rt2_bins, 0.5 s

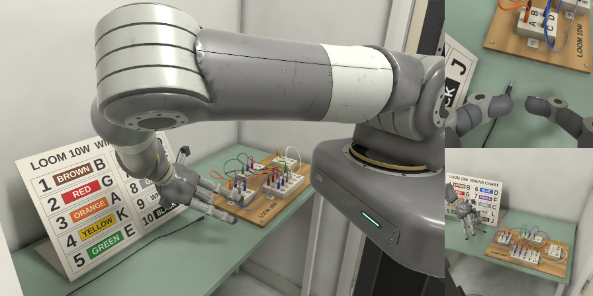R 310 -371 79, -53 -38 -76, -69 72 11, 13, tips 0 -19 158, 30 125 157, 0 17 160, -30 125 157. Base. Camera 464 377 562, -27 -88 -38, -96 29 1

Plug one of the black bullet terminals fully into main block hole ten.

0 136 129 110 124 136 146 234 128 128 128 128 128 128 128 128 128 128 128 128 128 128 128
